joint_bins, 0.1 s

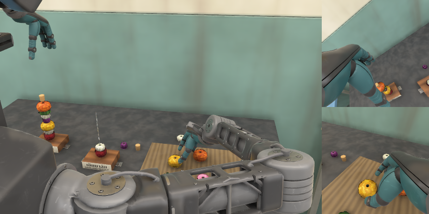R joints 86 67 -101 93 111 -33 12, 596 -284 49, -9 49 -87, 98 18 0, 40, tips 15 9 124, 15 84 126, 7 43 74, -10 40 66. L joints 115 39 -75 95 81 -98 54, 545 148 414, 0 0 -100, -100 0 0, 96, tips 15 12 123, 21 -106 124, 4 -106 125, -13 -107 122. Torso joints 246. Base. Camera -303 -411 681, 88 19 -44, 21 -98 -1

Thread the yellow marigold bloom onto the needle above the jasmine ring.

126 126 128 127 127 131 128 105 128 128 128 128 128 128 128 128 128 128 128 128 128 128 128 128 128 128 128 255 128 128 128 128 128 128 128 128 128 128 128 128 128 128 128 128
